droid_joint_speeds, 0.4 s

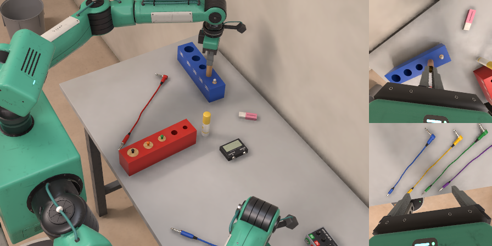R joints 104 88 -92 120 -84 100 -148, 425 -474 965, 0 0 -100, 0 -100 0, 110. L joints 90 27 -83 60 87 -96 -8, 758 232 931, -1 0 -100, -65 -76 1, 9. Torso joints 544. Base. Camera -81 -957 2205, 36 57 -74, 87 -50 4

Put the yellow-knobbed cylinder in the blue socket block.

[0.00, 0.00, 0.00, 0.00, 0.00, 0.00, 0.00, 0.00, 0.02, 0.00, -0.07, 0.00, 0.05, 0.04, 0.00, 1.00, -0.001, 0.000, 0.000, 0.000]
